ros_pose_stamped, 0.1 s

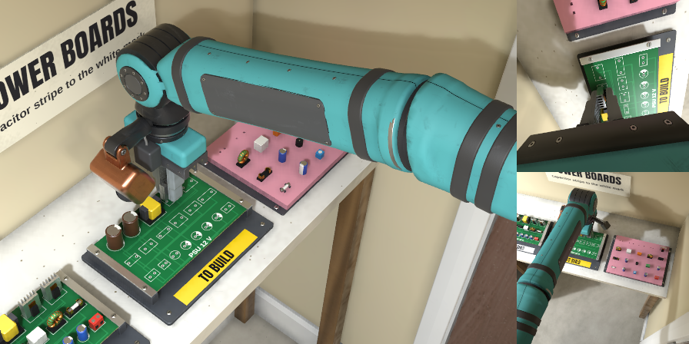R 791 101 34, 0 0 -100, -99 -14 0, 13. Camera 174 539 873, 48 -48 -73, -68 -73 3
pose: {position: {x: 0.7909, y: 0.1007, z: 0.0342}, orientation: {x: 0.755, y: -0.656, z: 0.001, w: 0.000}}
gripper: {position: 0.0133}

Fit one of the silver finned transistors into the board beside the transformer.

pose: {position: {x: 0.7922, y: 0.0990, z: 0.0307}, orientation: {x: 0.754, y: -0.657, z: -0.001, w: 0.002}}
gripper: {position: 0.0000}
